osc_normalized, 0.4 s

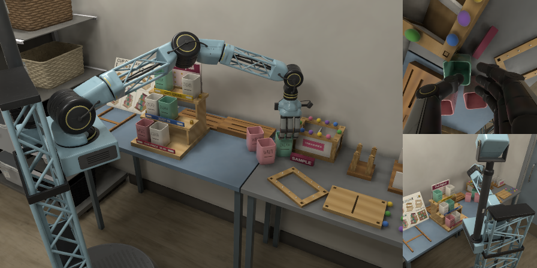R 923 -216 137, 0 0 -100, -53 -85 0, 25, tips 0 -25 176, 30 23 178, 0 23 178, -30 23 178. Base. Camera -137 -1249 1020, 43 74 -52, 85 -52 -3

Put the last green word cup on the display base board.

[-0.021, -0.001, -0.173, -0.008, -0.010, -0.028, 0.79, 0.000, 0.023, -0.005, 0.000, -0.033, 0.005, 0.000, -0.033, 0.005, 0.000, -0.033, -0.001, 0.000, 0.000, 0.000]
